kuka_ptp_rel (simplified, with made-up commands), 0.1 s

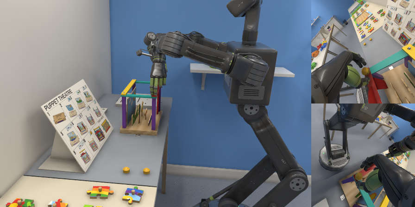R joints 101 53 -98 82 134 -95 -93, 440 -262 1044, 0 0 -100, -56 83 1, 44, tips 15 18 124, 23 76 125, 6 77 125, -10 41 66, -21 39 60. L joints 107 -3 -105 78 103 -115 169, 442 9 1028, 1 0 -100, 5 -100 0, 37, tips 15 -21 124, 24 -73 125, 6 -73 125, -10 -40 66, -21 -39 59. Torso joints 430. Base. Camera 302 1310 1413, 10 -94 -32, -99 -11 2

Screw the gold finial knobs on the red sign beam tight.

R: PTP_REL {A1 0.39, A2 -0.17, A3 0.31, A4 -0.45, A5 0.19, A6 -0.68, A7 0.23}
R: GRIP(43.8)
